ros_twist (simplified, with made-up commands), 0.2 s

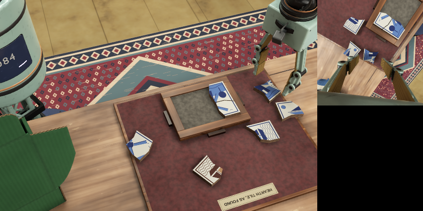R 706 492 71, 0 -1 -100, -100 7 0, 91. Camera 988 -267 900, -43 44 -79, 72 70 0

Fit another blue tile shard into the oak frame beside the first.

twist: {linear: {x: 0.002, y: 0.005, z: -0.015}, angular: {x: 0.02, y: -0.02, z: 0.03}}
gripper: {position: 0.072}
